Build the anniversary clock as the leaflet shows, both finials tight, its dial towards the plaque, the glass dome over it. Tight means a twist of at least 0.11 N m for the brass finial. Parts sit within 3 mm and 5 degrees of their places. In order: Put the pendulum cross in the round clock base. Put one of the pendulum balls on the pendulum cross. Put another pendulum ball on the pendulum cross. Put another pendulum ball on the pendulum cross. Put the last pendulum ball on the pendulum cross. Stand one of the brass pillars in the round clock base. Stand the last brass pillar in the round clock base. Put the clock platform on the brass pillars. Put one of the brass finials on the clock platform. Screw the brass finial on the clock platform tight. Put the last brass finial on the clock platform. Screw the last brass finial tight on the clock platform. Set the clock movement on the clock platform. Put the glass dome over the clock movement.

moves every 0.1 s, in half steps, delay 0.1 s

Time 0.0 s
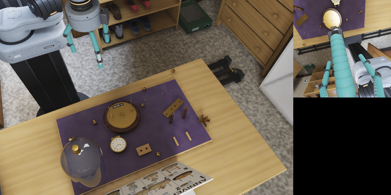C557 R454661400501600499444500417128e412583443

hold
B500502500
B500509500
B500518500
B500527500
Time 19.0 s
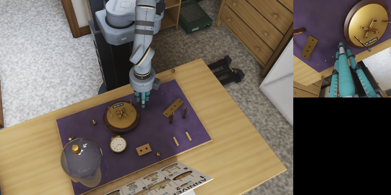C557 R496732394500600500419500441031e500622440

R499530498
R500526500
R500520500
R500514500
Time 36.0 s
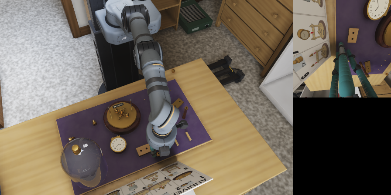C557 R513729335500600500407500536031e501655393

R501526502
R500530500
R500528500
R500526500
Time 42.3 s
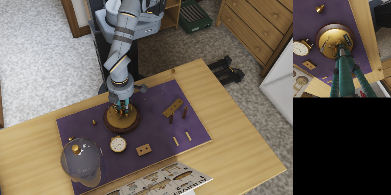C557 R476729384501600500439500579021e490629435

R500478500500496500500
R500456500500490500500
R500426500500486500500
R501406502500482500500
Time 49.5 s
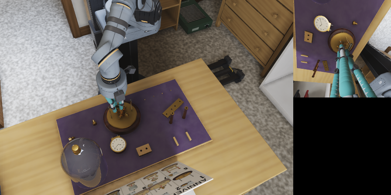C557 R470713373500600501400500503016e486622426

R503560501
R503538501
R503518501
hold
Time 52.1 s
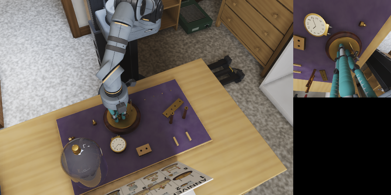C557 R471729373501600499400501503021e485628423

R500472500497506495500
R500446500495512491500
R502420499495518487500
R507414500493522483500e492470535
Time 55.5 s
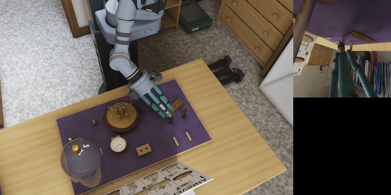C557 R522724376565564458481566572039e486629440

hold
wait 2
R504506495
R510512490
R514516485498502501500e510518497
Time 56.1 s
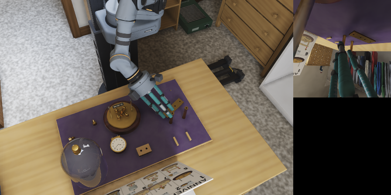C557 R523725375565564458481566572039e487631439

R517516486
R517516490
R516516488
R513514490
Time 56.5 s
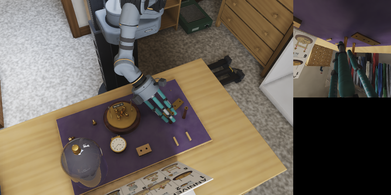C557 R526729372564564458481567572039e489634437

R509508495
hold
R502500499
hold
R500500500
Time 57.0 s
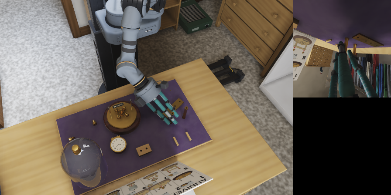C557 R527730371564564457481567572039e489635437

hold
hold
hold
R497500499
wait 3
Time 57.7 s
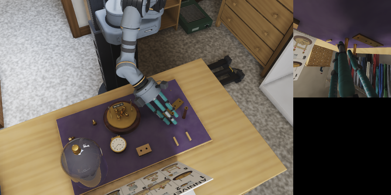C557 R527730371564564457481567572039e489635437

R500500500500500500461
hold
hold
hold
hold
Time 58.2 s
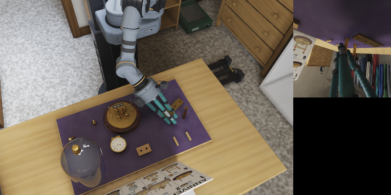C557 R527730371564564457481567572022e489635437

hold
hold
hold
R500490500
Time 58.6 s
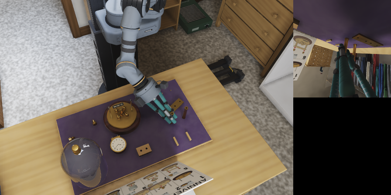C557 R527730371564564457481567572021e489635437

R500472500
R492448502
R475430505499502498500
R451430512
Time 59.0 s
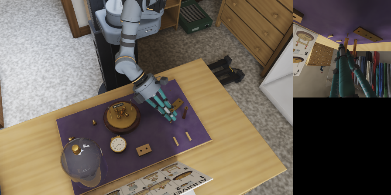C557 R525720371563564456482567572021e489628441

R429444518502502499500
R418456518
R414458520
R415458521502500499500
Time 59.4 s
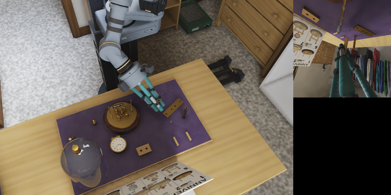C557 R508708376563564456483567572021e482621446

R414458520502502499500
R418460518
R425464518
R439472514500502500500
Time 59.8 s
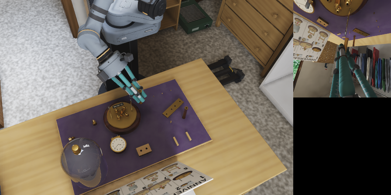C557 R490699380562564455484566573021e475617450

R457482509
R477490504
R492496502
hold
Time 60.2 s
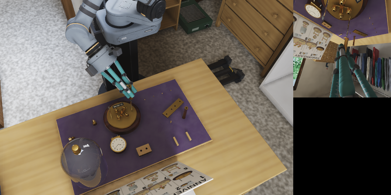C557 R484696381562564455485566573021e472616450

hold
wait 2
R499502498501500502500
R498504497500500504500
R498506497
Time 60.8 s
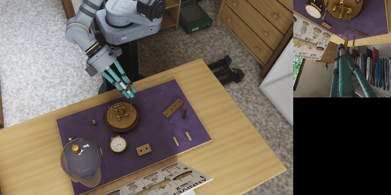C557 R484697381561565455483566573021e473616450

R500508500
R500510500
R500510500
R500510500e498508501
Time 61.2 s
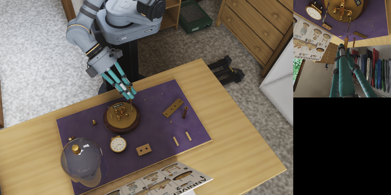C557 R484699381561565455484566573021e472617450

R501510502e498512504
R500506500e498506501
R500502500
hold
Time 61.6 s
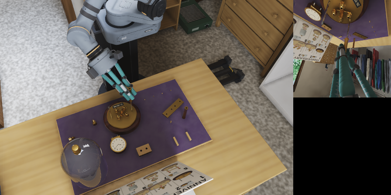C557 R484701381561565455483566573021e472619450

hold
R500512500
R500528500
R500544500
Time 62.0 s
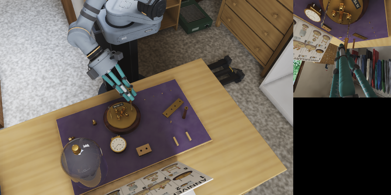C557 R484705381561565455483566573021e471620449

R500556500
R500562500
R500562500
R500550500
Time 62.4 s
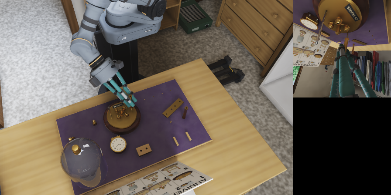C557 R484718381561565455484566573021e467627445

R500536500
R500522500
R502512499
hold
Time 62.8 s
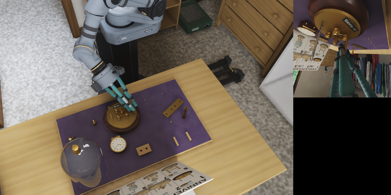C557 R484723381561565455484566573021e465630443

hold
hold
R500502500
R500502500500500500513
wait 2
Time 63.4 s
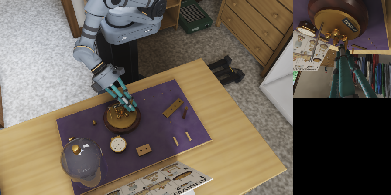C557 R484723381561565455483566573026e465630443

hold
hold
hold
R495490503
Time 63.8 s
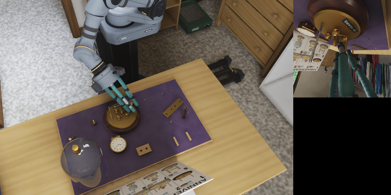C557 R484723381561565455483566573034e465630443

R487472510
R474448519
R463424528
R480420530501502497500
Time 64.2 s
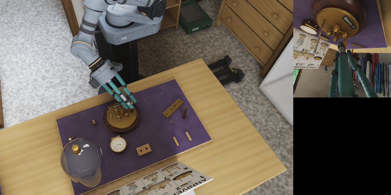C557 R480714384560566454483566573034e466623448

R525430527e534446531
R567456517501502497500e551452524
R595492505
R607514498
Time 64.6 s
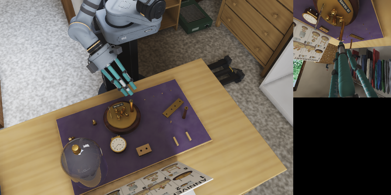C557 R487702388560565453486566574034e476614454

R606518496499500498500
R606520496499502498500
R608522495500502500500
R607526494500502500500
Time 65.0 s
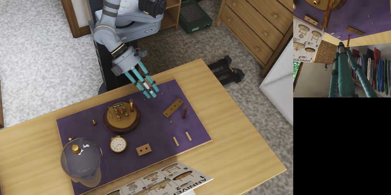C557 R511706387560564453487567574034e487613455

R603534491500504500500
R587546487
R562560483499502498500
R538558482
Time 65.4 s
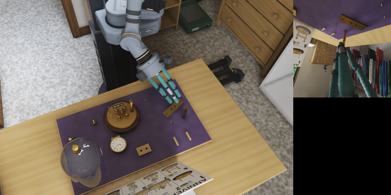C557 R532715385560564452488566574034e495619450

R520544486
R509526492
hold
hold
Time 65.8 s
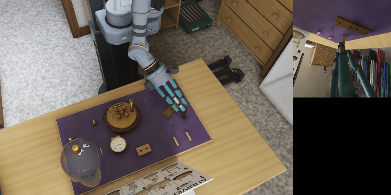C557 R536723382560564452489567574034e497624446

hold
hold
hold
R504506495500502500505
R510512490498502501500
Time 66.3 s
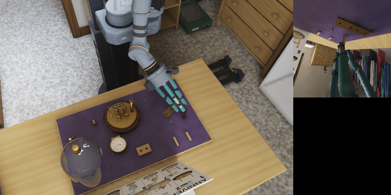C557 R536723382560563451489567574035e497625445

R515516487
R517518486
R517520486
R516518488
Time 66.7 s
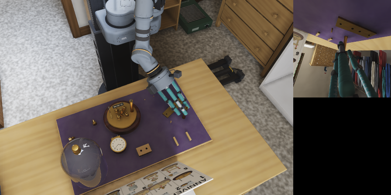C557 R540728379559563451489567573039e499629442

R511512491
R508508493
hold
hold
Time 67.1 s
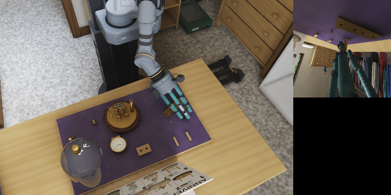C557 R542730377559563450490567573039e501631441

hold
R500500500501500502460
hold
hold
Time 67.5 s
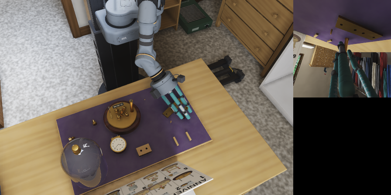C557 R542730377559564451489567574032e501630441

hold
hold
hold
hold
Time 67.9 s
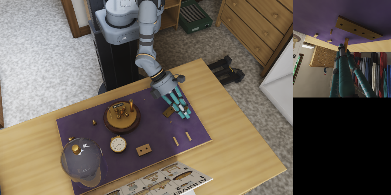C557 R542730377559564451489567574022e501630441

hold
R500496500
R500478500500502500500
R493458500500504500500
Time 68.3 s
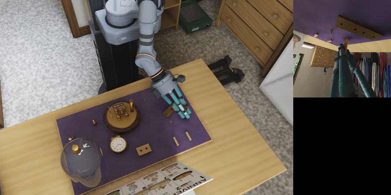C557 R542728377559564450490567574021e501629442

R462448499501510502500
R428450495504518502500
R407456491504524502500
R398466492505526504500
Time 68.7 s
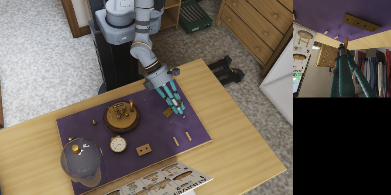C557 R526716376549566443500565576021e497619449

R394468492504526502500
R394468492504526502500
R394468492501528502500
R396468491500528500500
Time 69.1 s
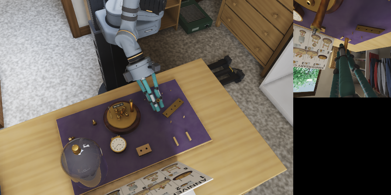C557 R502709374536567435515564575021e491612455

R394468492500528500500
R394468492498526501500e480488521
R394468492497526499500e479492519
R397468493497526499500
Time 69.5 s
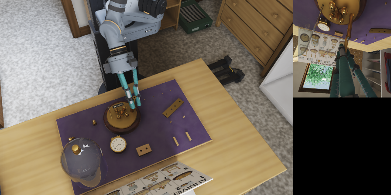C557 R479702373522566429530565570021e486610459

R403468492495526499500
R417474492495522499500
R440480496496516500500
R461486497497510499500
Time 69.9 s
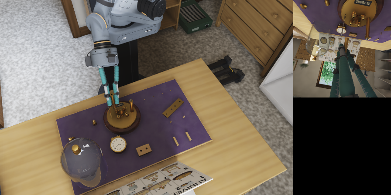C557 R463697372513564424539567563021e482608460

R480494498
R495498499498502501500
hold
hold
